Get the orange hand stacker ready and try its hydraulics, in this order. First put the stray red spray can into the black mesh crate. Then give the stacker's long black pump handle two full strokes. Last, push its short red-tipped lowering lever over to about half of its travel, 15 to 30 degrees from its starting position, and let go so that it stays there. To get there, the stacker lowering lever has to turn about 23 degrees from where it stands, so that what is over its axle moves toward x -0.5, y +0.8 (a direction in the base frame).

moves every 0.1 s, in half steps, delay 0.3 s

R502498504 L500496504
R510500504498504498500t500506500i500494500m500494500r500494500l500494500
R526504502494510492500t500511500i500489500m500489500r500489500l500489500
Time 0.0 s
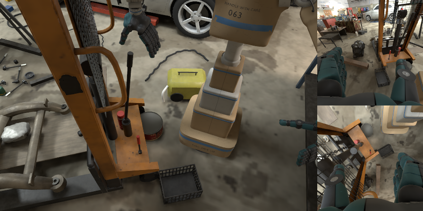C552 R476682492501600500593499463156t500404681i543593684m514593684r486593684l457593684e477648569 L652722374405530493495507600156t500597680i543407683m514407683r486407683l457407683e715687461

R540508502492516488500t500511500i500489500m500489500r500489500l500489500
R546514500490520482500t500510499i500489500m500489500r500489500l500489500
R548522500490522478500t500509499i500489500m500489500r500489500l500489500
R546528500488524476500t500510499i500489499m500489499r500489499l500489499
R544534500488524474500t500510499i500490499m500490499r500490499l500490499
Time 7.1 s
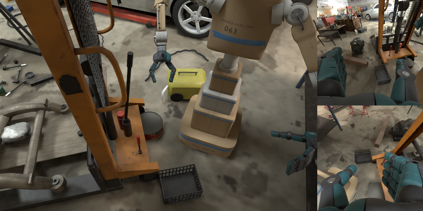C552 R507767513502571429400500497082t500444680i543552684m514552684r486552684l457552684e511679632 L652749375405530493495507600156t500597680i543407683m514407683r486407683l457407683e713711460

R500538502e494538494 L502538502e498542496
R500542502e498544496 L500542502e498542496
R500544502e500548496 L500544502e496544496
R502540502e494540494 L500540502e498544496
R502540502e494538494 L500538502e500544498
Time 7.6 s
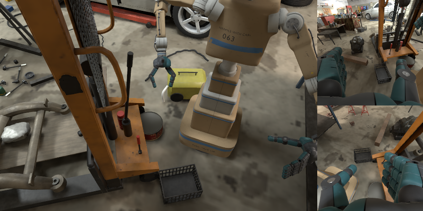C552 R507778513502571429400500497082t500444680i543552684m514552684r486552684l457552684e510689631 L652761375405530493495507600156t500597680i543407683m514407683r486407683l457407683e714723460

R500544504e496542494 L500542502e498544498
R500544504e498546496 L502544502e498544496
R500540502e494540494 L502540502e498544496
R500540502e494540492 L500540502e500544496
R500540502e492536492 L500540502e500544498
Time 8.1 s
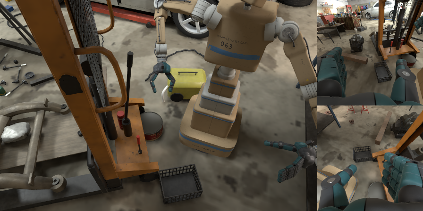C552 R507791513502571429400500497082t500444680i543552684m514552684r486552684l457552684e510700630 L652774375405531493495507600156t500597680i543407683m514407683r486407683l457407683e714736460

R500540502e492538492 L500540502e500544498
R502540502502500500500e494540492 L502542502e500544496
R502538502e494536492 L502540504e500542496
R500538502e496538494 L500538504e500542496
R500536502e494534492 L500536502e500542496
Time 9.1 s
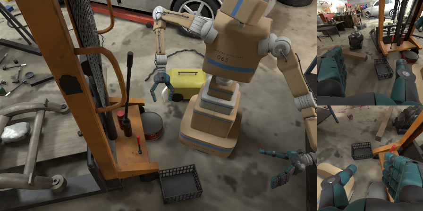C552 R507814513502571430400500497082t500444680i543552684m514552684r486552684l457552684e507719628 L652797375405531493495507600156t500597680i543407683m514407683r486407683l457407683e716760460

R500538500e494534490 L502538502e502542496
R500536500e490530488 L500538502e502542496
R500536502e490528488 L500536502e502542496
R500538502e492532490 L500538502e502542496
R500538502e492532490 L500538502e502542496
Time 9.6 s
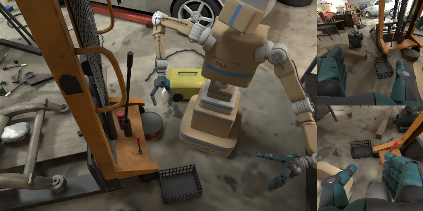C552 R507825513502571430400500497082t500444680i543552684m514552684r486552684l457552684e506728626 L652808375405531493495507600156t500597680i543407683m514407683r486407683l457407683e718771460

R502534502e488526486 L500534502e502542496
R502528502e480514480 L500528500e506538496
R500522502e472500472 L500522500e508536496
R498516502498500498500e478502478 L500516502e504526496
R500510502e490506490 L500510502e500516496
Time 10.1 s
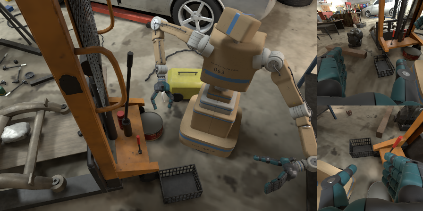C552 R507836513502571430400500497082t500444680i543552684m514552684r486552684l457552684e504736623 L652819375405531493495507600156t500597680i543407683m514407683r486407683l457407683e720783460

Re496504496
hold
hold
R498496502
hold
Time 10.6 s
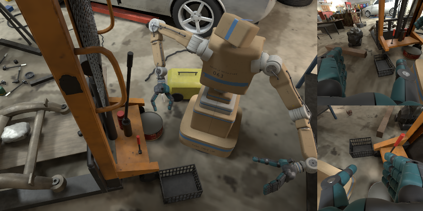C552 R507840513503571429400500497082t500444680i543552684m514552684r486552684l457552684e500737620 L652822375405530493495507600156t500597680i543407683m514407683r486407683l457407683e722788460

hold
R486504506502500502500
R470512508502502502500
R456518510502504500500
R448522512502504502500
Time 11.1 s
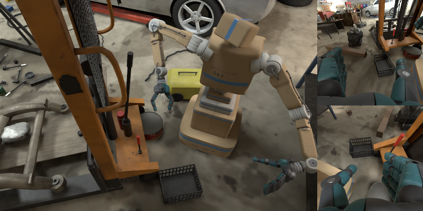C552 R507840513503571429400500497082t500444680i543552684m514552684r486552684l457552684e500737620 L652822375405530493495507600156t500597680i543407683m514407683r486407683l457407683e722788460

R440522517504506504500
R438522519504508504500
R438520519504508504500
R440518519504508504500
R440516519506506504500
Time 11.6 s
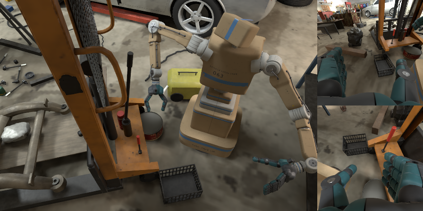C552 R493846516498573432400499501082t500444680i543552684m514552684r486552684l457552684e499739618 L652822375405530493495507600156t500597680i543407683m514407683r486407683l457407683e722788460

R442514519506506504500e490502488
R442510519506508504500e496506494
R438510521506508504500e496508494
R436512521508506504500e490506488
R438508519506506504500
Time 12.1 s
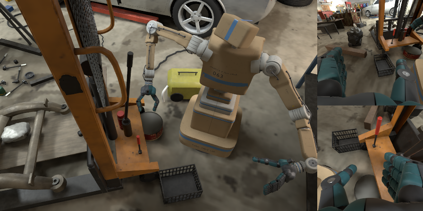C552 R478851520492576435400495506082t500444680i543552684m514552684r486552684l457552684e496738615 L652822375405530493495507600156t500597680i543407683m514407683r486407683l457407683e722789460

R440504521506504502500
R434504525508504502500
R426500525506502500500
R422496525504502500500
R416494527504500500500
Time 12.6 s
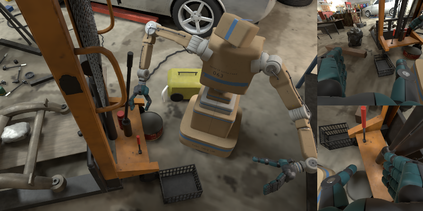C552 R461854525487580441401492512082t500444680i543552684m514552684r486552684l457552684e493738613 L652822375405530493495507600156t500597680i543407683m514407683r486407683l457407683e722788460

R414492525500498498500
R416490521494496496500
R426490517488494498500
R440492515486494498500
R456494512488496498500
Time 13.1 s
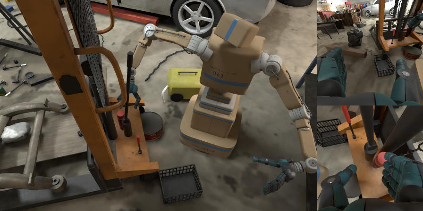C552 R439854530489581443401494511082t500444680i543552684m514552684r486552684l457552684e491741608 L652822375405530493495507600156t500597680i543407683m514407683r486407683l457407683e722788460

R470496508492498500500
hold
R498496502
hold
hold
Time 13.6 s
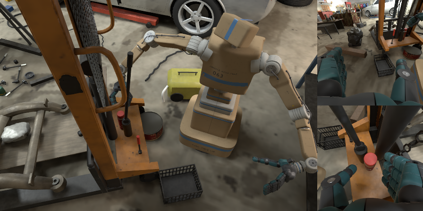C552 R426853533494575434400498506082t500444680i543552684m514552684r486552684l457552684e491753604 L652822375405531493495507600156t500597680i543407683m514407683r486407683l457407683e722788460

hold
hold
R502494500
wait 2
R502516490t500501500i500499500m500499500r500499500l500499500
R502540480t500503500
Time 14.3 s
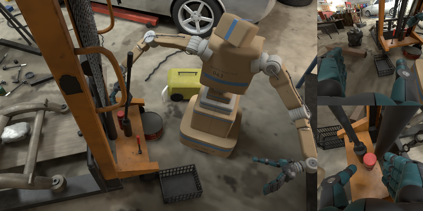C552 R426852533493575434400497507082t500444680i543552684m514552684r486552684l457552684e491753604 L652822375405531493495507600156t500597680i543407683m514407683r486407683l457407683e722788460

R500554470t500501500i500499500m500499500r500499500l500499500
R500558470
R502554470
R502550474
R500540478500500502500
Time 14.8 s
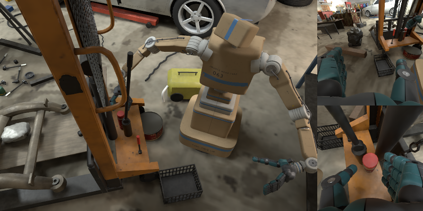C552 R425862528494575434400498507080t500445680i543552684m514552684r486552684l457552684e492764601 L652822375405531493495507600156t500597680i543407683m514407683r486407683l457407683e722788460

R500534482
R500526486
R502520490
R502508494
hold
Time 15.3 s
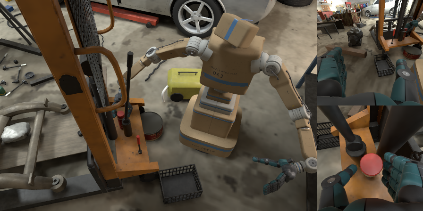C552 R425874522494575434400497507080t500445680i543552684m514552684r486552684l457552684e494779590 L652822375405531493495507600156t500597680i543407683m514407683r486407683l457407683e722788460

hold
hold
Rt500503500i500497500m500497500r500497500l500497500
Rt500508500i500492500m500492500r500492500l500492500
Rt500512500i500488500m500488500r500488500l500488500
Rt500512500i500488500m500488500r500488500l500488500
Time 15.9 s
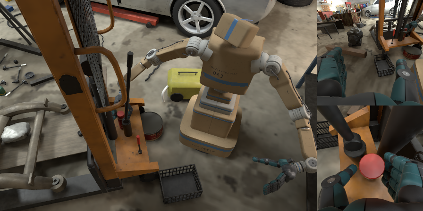C552 R425877521493575434400497507080t500445680i543552684m514552684r486552684l457552684e495781587 L652822375405531493495507600156t500597680i543407683m514407683r486407683l457407683e722788460

Rt500512500i500489500m500489500r500489500l500489500
Rt500504499i500499499m500499499r500499499l500499499
Rt500509498i500499499m500499499r500499499l500499499
Rt500517495i500496498m500496498r500496498l500496498
Rt500518496i500493499m500493499r500493499l500493499
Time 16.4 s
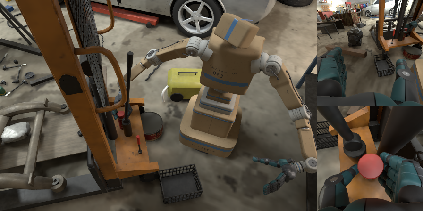C552 R425877521493575434400497507057t500456681i543539684m514539684r486539684l457539684e495781587 L652822375405531493495507600156t500597680i543407683m514407683r486407683l457407683e722788460

Rt500520496i500490499m500489499r500489499l500490499
hold
Rm500489498r500489498
Rt500519496
R502492502l500491498
R502472506
R506450512500500498500
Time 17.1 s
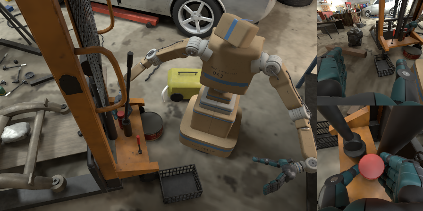C552 R425877521493575434400497507055t500458680i543539684m514539684r486539684l457539684e495781587 L652822375405530493495507600156t500597680i543407683m514407683r486407683l457407683e722788460

R528438522500498496500
R556442529500496494500
R580460535502494490500
R594478531504494488500
R602492519504492490500
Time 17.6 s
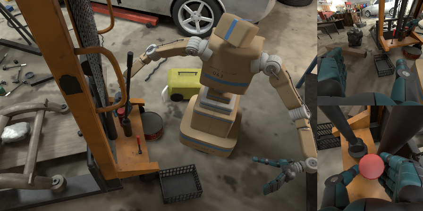C552 R428870523494575435400498507055t500458680i543539684m514539684r486539684l457539684e494774595 L652822375405530493495507600156t500597680i543407683m514407683r486407683l457407683e722788460

R604498503504490492500
R600504483502490494500
R596508463498490496500
R588510445496490498500
R577510431494490498500
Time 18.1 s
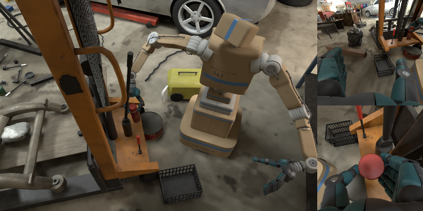C552 R453866529504578438400506501055t500458680i543539684m514539684r486539684l457539684e498759611 L652822375405530493495507600156t500597680i543407683m514407683r486407683l457407683e722788460

R567510421492492498500
R561510417492494500500
R559512415494494500500
R557512413494496498500
R555514411
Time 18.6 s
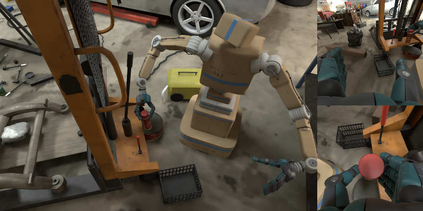C552 R476870513510576436401508493055t500458680i543539684m514539684r486539684l457539684e505771612 L652822375405531493495507600156t500597680i543407683m514407683r486407683l457407683e722788460

R555514413498500498500
R553512414498502500500
R551512412498502500500
R551512410498504500500
R551512410500504500500
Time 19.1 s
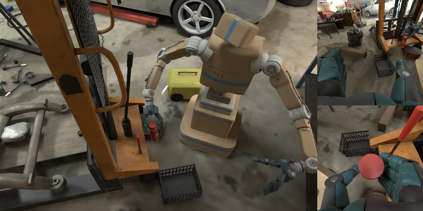C552 R491876489513573433401508490055t500458680i543539684m514539684r486539684l457539684e516793601 L652822375405531493495507600156t500597680i543407683m514407683r486407683l457407683e722788460

R549512412500506500500
R549510410500506502500
R549510410500506504500
R547508408500508504500
R547508408502508504500
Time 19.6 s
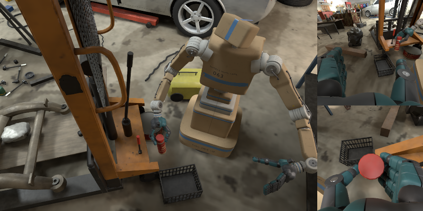C552 R505881464510573432401508494055t500458680i543539684m514539684r486539684l457539684e530811582 L652823375405530493495507600156t500597680i543407683m514407683r486407683l457407683e722788460

R547506408502506506500
R547504408500506508500
R545502408500506508500
R545500408500506506500
R545500410500504506500
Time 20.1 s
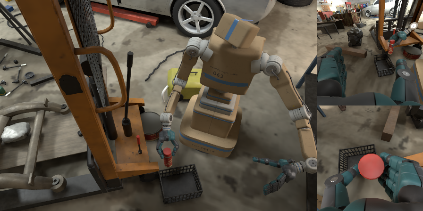C552 R518885438503574433400503500055t500458680i543539684m514539684r486539684l457539684e546820558 L652823374405530493495507600156t500597680i543407683m514407683r486407683l457407683e722788461

R543498420500504504500
R537494432500504502500
R530494446500504502500
R524492460
R514494480500502500500
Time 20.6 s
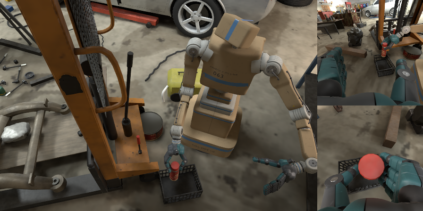C552 R531887412496575433400498504055t500458680i543539684m514539684r486539684l457539684e556819534 L652823374405530493495507600156t500597680i543407683m514407683r486407683l457407683e722788461

hold
hold
hold
hold
hold
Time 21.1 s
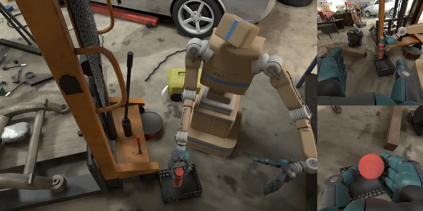C552 R536887403493575434400497507055t500458680i543539684m514539684r486539684l457539684e559817525 L652823375405530493495507600156t500597680i543407683m514407683r486407683l457407683e722788461

R496496502
hold
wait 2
R500500504 L500500502
R500514504e496516494 L500514504e492518492
R500532506502500498500e496536494 L500532504e496536492
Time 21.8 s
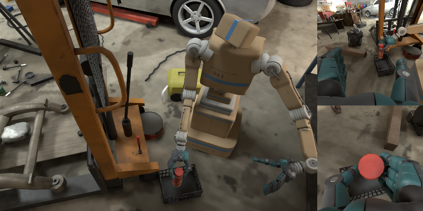C552 R535887403493575434400497506055t500458680i543539684m514539684r486539684l457539684e558817525 L652823375405530493495507600156t500597680i543407683m514407683r486407683l457407683e722788461

R500546506e496546494 L500546502e498546492
R500550502e496544492 L500550502500500500500e494548490
R500544502e496544492 L500546504e494546490
R500536502e498544496 L500538502e498542492
R500530500e498544496 L500532502e500540492
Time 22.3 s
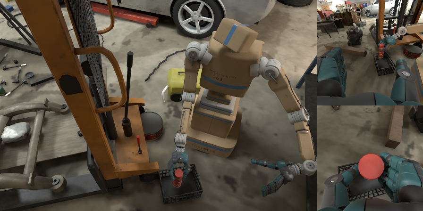C552 R536897404494576435400498506055t500458680i543539684m514539684r486539684l457539684e558823525 L652832375405531493495507600156t500597680i543407683m514407683r486407683l457407683e723794461

R500532500e498544494 L500534502e500540492
R498532500e498544494 L500534502e500540492
R498522498e498544496 L500524502e504536492
R498506498498500502500e500536496 L498508502e506526492
R498494498
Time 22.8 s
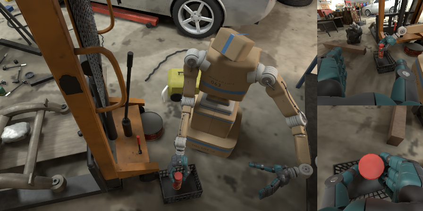C552 R536909404494576435400498506055t500458680i543539684m514539684r486539684l457539684e558836525 L652844375405531494495506600156t500597680i543407683m514407683r486407683l457407683e724805460

R500492500498500500500 L500492502
L500494502
hold
hold
R500516502
